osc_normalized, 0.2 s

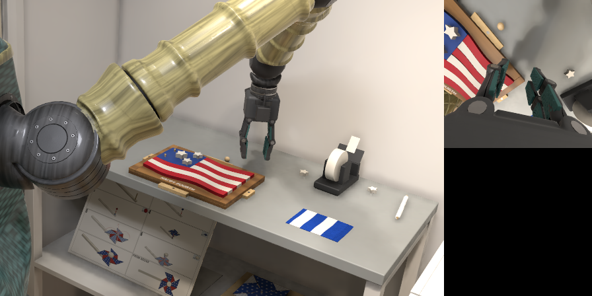R 732 -489 73, 0 1 -100, 19 -98 -1, 45. Camera -892 -555 782, 91 8 -40, 13 -99 10

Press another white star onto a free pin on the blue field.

[0.088, -0.326, -0.003, -0.002, 0.005, -0.536, 0.19]
